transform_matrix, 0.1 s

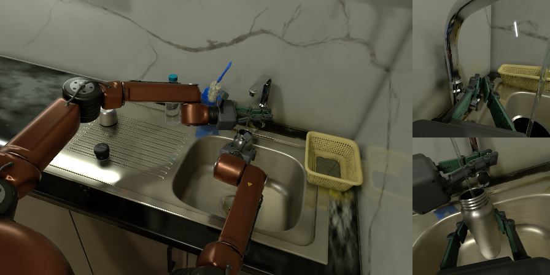R 816 382 -4, 61 63 -48, 71 -70 0, 65. L 925 418 95, 95 -30 -4, -30 -91 -28, 11. Camera 310 -251 711, 38 67 -64, 89 -44 7
right matrix: 0.335 0.715 0.614 0.816 0.340 -0.699 0.629 0.382 0.879 -0.002 -0.477 -0.004; gripper: 0.065
left matrix: -0.048 -0.299 0.953 0.925 -0.281 -0.912 -0.300 0.418 0.959 -0.282 -0.040 0.095; gripper: 0.011

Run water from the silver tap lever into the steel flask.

right matrix: 0.335 0.715 0.614 0.815 0.340 -0.699 0.629 0.382 0.879 -0.002 -0.477 -0.003; gripper: 0.045
left matrix: -0.062 -0.304 0.951 0.924 -0.303 -0.902 -0.308 0.414 0.951 -0.307 -0.036 0.093; gripper: 0.007
